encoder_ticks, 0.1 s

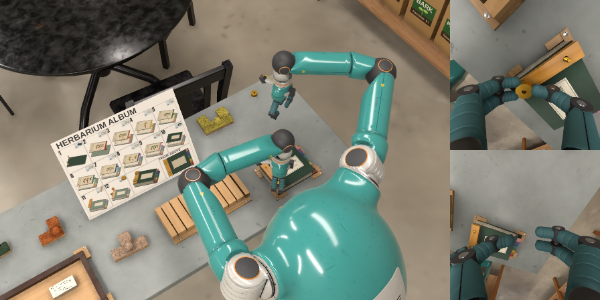R joints 90 88 -54 112 -80 96 -57, 454 -319 153, -1 -1 -100, 24 -97 0, 30, tips 0 -24 129, 12 23 130, -12 23 130. L joints 111 9 -77 96 -94 90 58, 306 -157 44, -1 2 -100, 61 -79 -2, 15, tips 0 17 129, 12 -14 130, -12 -16 131. Torso joints 411. Base. Camera -264 577 1620, 42 -37 -83, -69 -72 -3
3071,3051,1435,3322,1142,3138,1403,30,0,-24,129,12,23,130,-12,23,130,3313,2149,1177,3136,978,3067,2704,15,0,17,129,12,-14,130,-12,-16,131,411,0,0,2048

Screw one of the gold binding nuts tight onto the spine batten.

3071,3053,1436,3323,1143,3137,1403,30,0,-24,129,12,22,130,-12,22,130,3325,2145,1169,3144,977,3057,2409,1,0,10,126,12,-9,128,-12,-10,128,411,0,0,2048
